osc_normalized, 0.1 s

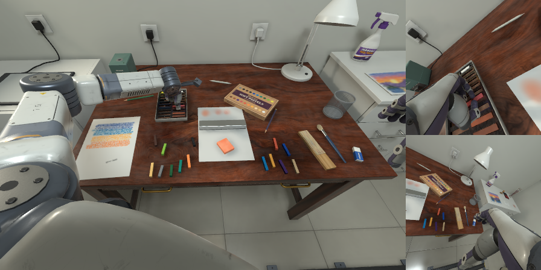R 449 -168 1080, 0 0 -100, 100 0 0, 96, tips 15 -12 123, 21 106 124, 4 106 125, -13 107 122, -28 104 102. L 608 431 765, -7 -4 -100, -81 -58 8, 0, tips 18 -35 107, 19 -55 108, 7 -44 66, -10 -42 59, -22 -41 53. Base. Camera 117 36 1324, 55 30 -78, 47 -88 0

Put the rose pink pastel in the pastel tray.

[0.000, 0.000, 0.000, 0.000, 0.000, 0.000, -1.00, 0.000, 0.000, 0.000, 0.000, 0.000, 0.000, 0.000, 0.000, 0.000, 0.000, 0.000, 0.000, 0.000, 0.000, 0.000, -0.005, -0.011, -0.007, 0.000, 0.000, 0.000, 1.00, 0.000, 0.000, 0.000, 0.000, 0.000, 0.000, 0.000, 0.000, 0.000, 0.000, 0.000, 0.000, 0.000, 0.000, 0.000, 0.000, 0.000, 0.000]
